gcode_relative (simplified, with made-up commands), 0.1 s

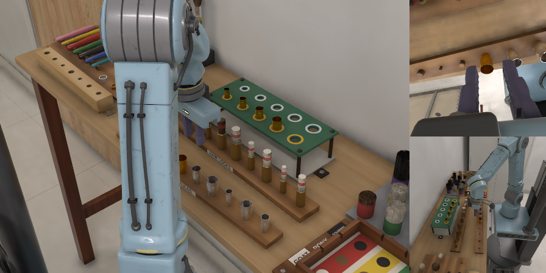R 333 276 94, 0 0 -100, -1 -100 0, 28. Base. Camera -193 -477 765, 48 64 -60, 78 -63 -5

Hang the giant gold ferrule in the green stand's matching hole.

G91 G1 X-6.9 Y0.4 Z-5.7
